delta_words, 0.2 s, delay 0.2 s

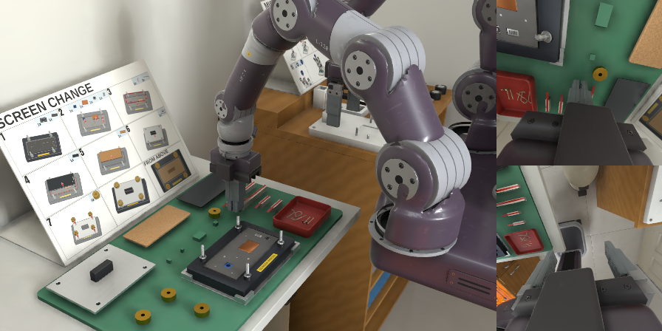R 215 506 1210, 0 100 0, 54 0 84, 94. L -22 648 1053, 0 100 0, -85 0 53, 3. Base. Camera 682, 0 47 88, 100 -1 0

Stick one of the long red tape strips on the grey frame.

R right 0 L right 18 up 58 away 29 tipaway 0 close 3 B500500500
